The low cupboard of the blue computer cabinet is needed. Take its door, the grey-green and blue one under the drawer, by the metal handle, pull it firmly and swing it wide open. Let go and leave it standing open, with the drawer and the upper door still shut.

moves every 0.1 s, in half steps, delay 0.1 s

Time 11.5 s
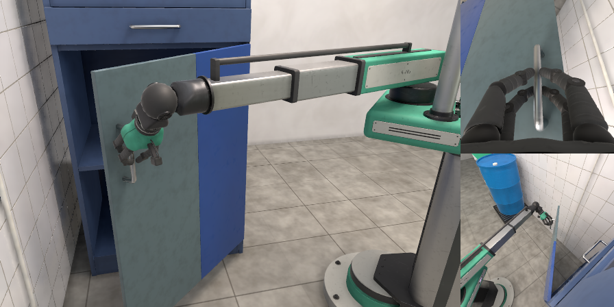C524 R443592458457572555421500439001t518491646i518508646m482510646r482493646e490548438

R596500456500498500500t500526484i500464475m500463474r500537473
R597500461500498500500t500520487i500469479m500469479r500532477
R600500465t500516491i500474485m500475484r500527483
R601498468502498500500t500512494i500480489m500480489r500521487
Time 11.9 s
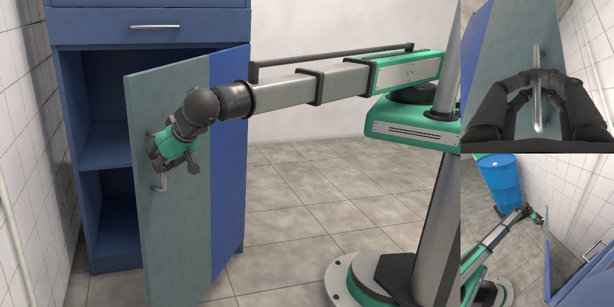C524 R464593448456572553422499437000t518496644i518505644m482505644r482495645e510548431

R602498472t500494503i500505503m500499503r500501502
R603498477
R604500481500500500500t500499501i500500501m500498500r500503499
R603500483500498498500t500505498i500493497m500492495r500508495
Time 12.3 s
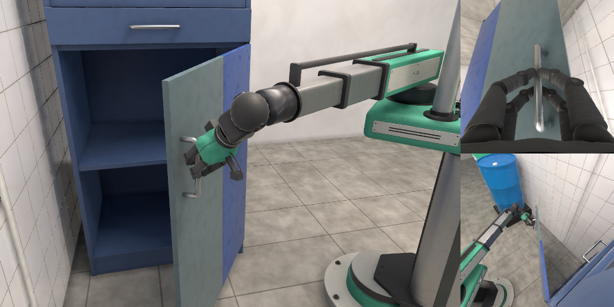C524 R487593442455572553423499436002t518491646i518509646m482507648r482494647e532548427

R605500485t500507497i500490496m500490494r500510494
R599500490t500506497i500489495m500489494r500510494
R559498496500500500500t500505498i500489495m500488494r500511494
R516498502t500505497i500488494m500487493r500512493
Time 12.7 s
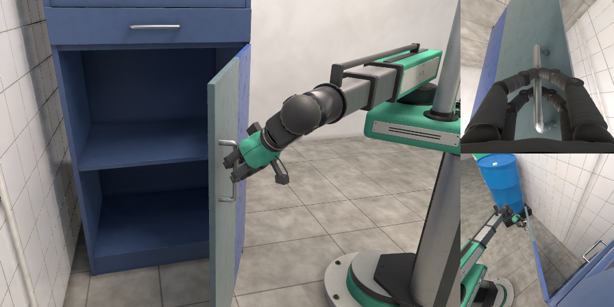C524 R506593439455572553424500435000t519494645i518508645m482506646r482495645e550548426

Ri500488495m500488494r500512494
Rt500506497i500487494m500487493r500513494
R500500500500500500500t500507497i500485493m500486493r500515493
Rt500508496i500484492m500484492r500516492
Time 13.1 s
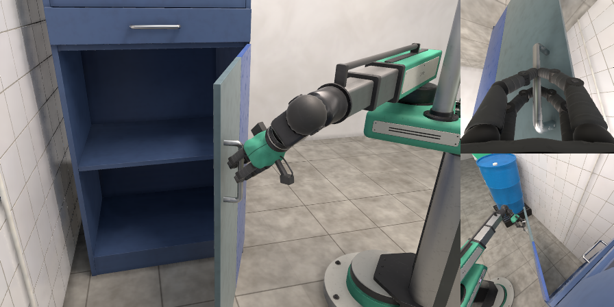C524 R506593439455572553424499435000t519495644i518508645m482506646r482495645e551548426

Rt500506497i500486494m500486493r500514493
Rt500502499i500493497m500493497r500508497
Rt500501500i500494498m500494498r500506498
R503500503
R514500503m500494497
R526498503t500502499i500493497m500492496r500508496
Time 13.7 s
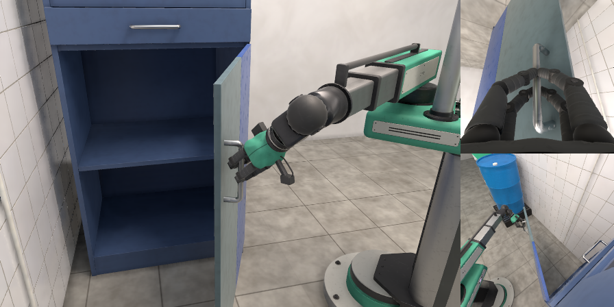C524 R507593439455572552424499435000t519494645i518508646m482507646r482494646e552548426

R539498502t500503498i500491496m500491495r500509495
R551498503t500504498i500490495m500490495r500510495
R565498504t500505498i500489495m500488495r500511495
R579498506t500501500i500494497m500494497r500506497
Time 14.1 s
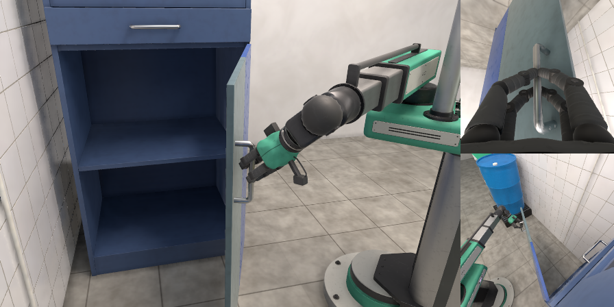C524 R516593439455572552424499435000t519495644i518508646m482507646r482495645e562548426

R591498509502500499500
R596498512t500499500i500496498m500496498r500504498
R597500514500500500500t500498500i500496499m500496498r500503499
R598500519t500501499i500493497m500494497r500505497
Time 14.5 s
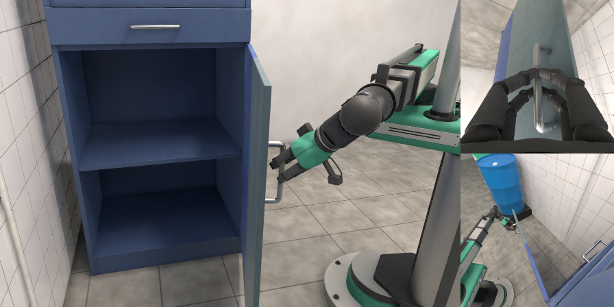C524 R536593440454572552424500435000t519495645i518509646m482507646r482495645e580548429

R598500521t500503499i500491497m500491496r500508497
R594500522t500504499i500489496m500490496r500510496
R585500524t500504498i500488495m500489495r500511495
R575500523t500505497i500487494m500488494r500512494
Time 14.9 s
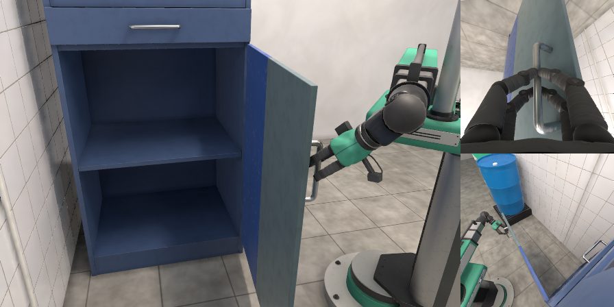C524 R557593443454572552424499434000t519495645i518509646m482507646r482495645e598548434

R561500522t500506497i500486494m500486494r500513494
R548500521t499507497i500485493m500485493r500514493
R537498518t499508496i500484492m500484492r500515492
R527498515t500509496i500482491m500483491r500516491
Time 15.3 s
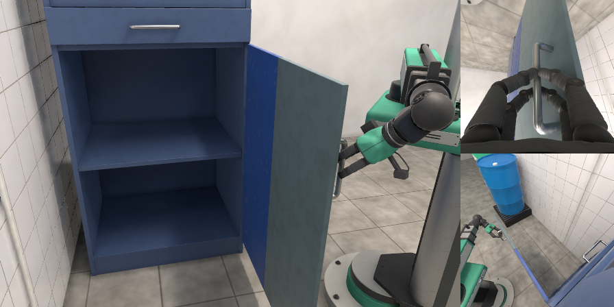C524 R570593447454572552424499434000t519495645i518509646m482506646r482495645e608548438

R517498513t500510495m500482490r500518490
R510498509i500480490m500481490r500519490
R502498507t500511494i500479489m500480489r500520489
Rt500512493i500478488m500479488r500521488
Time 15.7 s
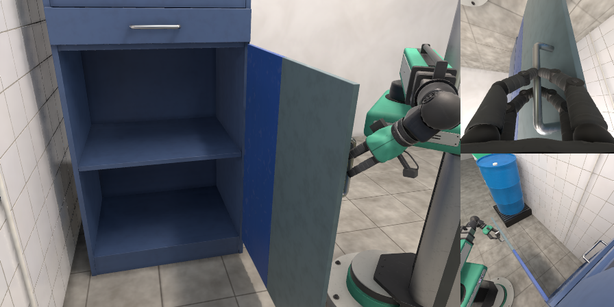C524 R573593448454572552424499435000t519495645i518509645m482506645r482496645e611548439

Rt500513493i500477487m500477487r500522487
Ri500475487r500523487
Ri500477487m500478487r500521487
Rt499505497i500486493m500488493r500511494
Rt499494501i500501499m500503499r500496500
Rt499489502i500508501m500510501r500488501
Rt499488503i500509502r500489502
Rt500490502i500509502m500509502
Rt500497501i500506501r500496501
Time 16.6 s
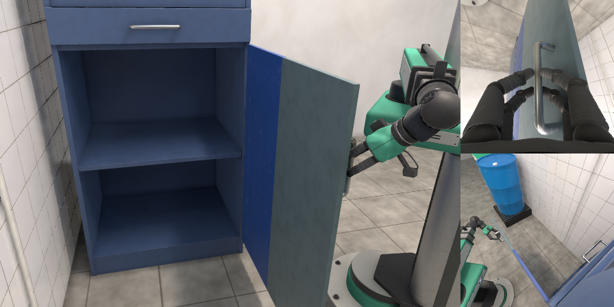C524 R573593449455572552424500435015t518484647i518515646m482514646r482486646e610548439

Ri500501500m500502501
R503504497499500498500t500499500i500501500m500502500r500497500
R510512492496498493500t500499500m500502500
R516518487493498488500t500497500i500503500m500504500r500496500
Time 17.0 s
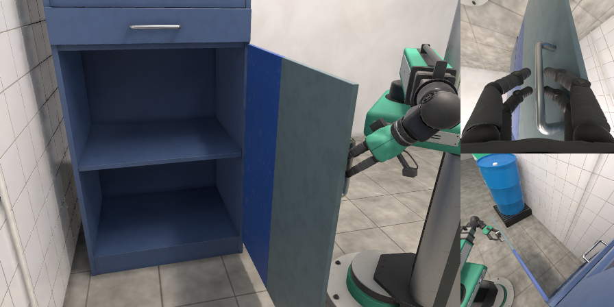C524 R574593448456573552424500435021t518482647i518518647m482517647r482483647e611548439

R515518481493498488500
R515518475493500486500
R522520477492502483500
R534522482491502479500t500494500i500505500m500505500r500494500
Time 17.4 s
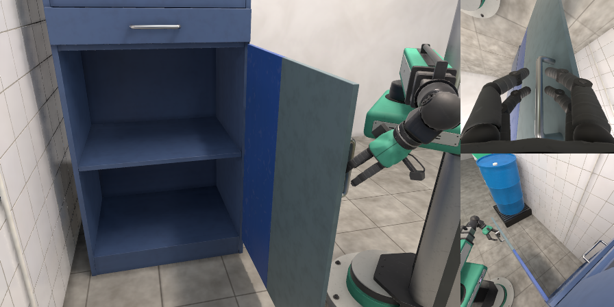C524 R578598443463580547425504434026t518480647i518521647m482521647r482480647e610548437

R549526488490504473500t500492500i500507500m500508500r500492500
R557526486489504468500
R558524474490504466500
R553518464489504468500
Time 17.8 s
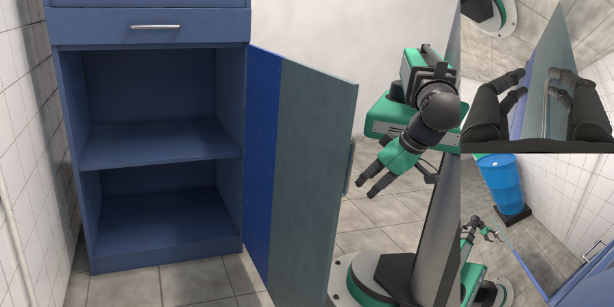C524 R589603440482589542425515435039t518472647i518527647m482528647r482473647e610548436

R541512469492504475500
R527506482494502482500
R512504493
hold
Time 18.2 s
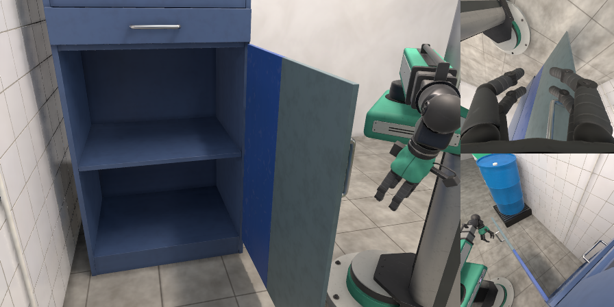C524 R598605434497593537427524435041t518472647i518528647m482529647r482472647e608548434

R500500500
hold
hold
hold
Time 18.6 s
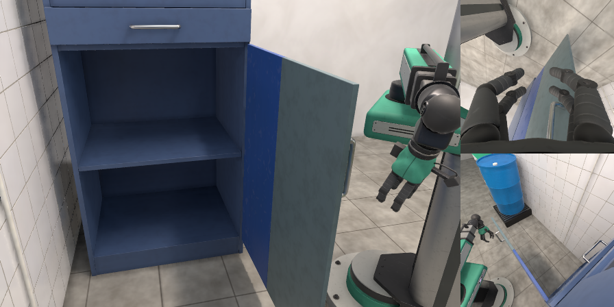C524 R598606434498593537427524436041t518472647i518528647m482529647r482472647e608548434

hold
hold
hold
hold
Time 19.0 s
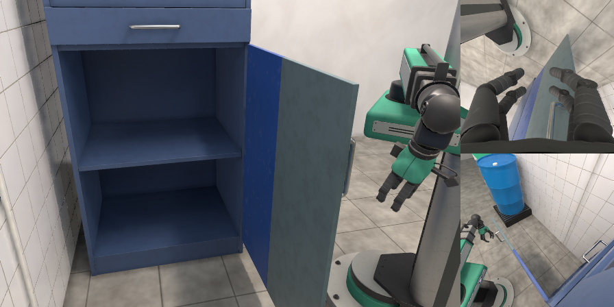C524 R598606434498593537427524436041t518472647i518528647m482529647r482472647e608548434

done
